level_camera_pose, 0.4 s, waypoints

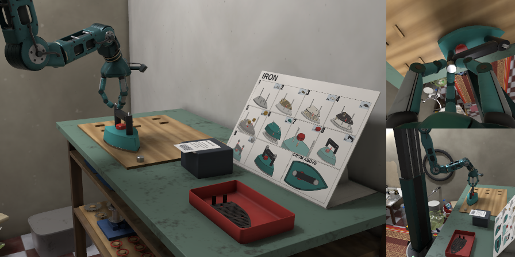R -255 301 1418, 0 100 0, -40 0 -92, 22, tips 0 -18 152, 18 11 152, -16 9 152. Base. Camera 440, 0 26 96, 100 -1 0
R436575604500600500460500408022t500500500i500500500m500500500 B500500500

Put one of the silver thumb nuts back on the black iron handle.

R437571604500600500525500403021i499499500
